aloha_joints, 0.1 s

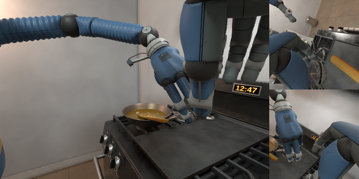R joints 145 4 -35 119 -72 68 45, 663 -388 279, 35 32 -88, 83 33 45, 80, tips 26 22 198, 37 128 199, 7 128 200, -22 128 194. L joints 101 1 66 60 -35 -39 -90, 774 -219 165, 43 -20 -88, 42 91 0, 77, tips 27 -22 198, 42 -124 200, 11 -126 199, -18 -68 90. Torso joints 363. Camera 431 -552 325, 42 89 -20, 90 -43 -2
[1.771, 0.017, 1.150, 1.047, -0.604, -0.681, -1.574, 0.50, 0.027, -0.022, 0.198, 0.042, -0.124, 0.200, 0.011, -0.126, 0.199, -0.018, -0.068, 0.090, 2.530, 0.069, -0.604, 2.074, -1.258, 1.181, 0.792, 0.52, 0.026, 0.022, 0.198, 0.037, 0.128, 0.199, 0.007, 0.128, 0.200, -0.022, 0.128, 0.194, 0.363]

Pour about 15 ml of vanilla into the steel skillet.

[1.646, -0.103, 1.167, 0.846, -0.606, -0.689, -1.665, 0.40, 0.027, -0.032, 0.197, 0.041, -0.120, 0.200, 0.011, -0.120, 0.198, -0.018, -0.068, 0.090, 2.539, 0.072, -0.620, 2.071, -1.289, 1.183, 0.810, 0.52, 0.026, 0.022, 0.198, 0.037, 0.128, 0.199, 0.007, 0.128, 0.200, -0.022, 0.129, 0.194, 0.363]
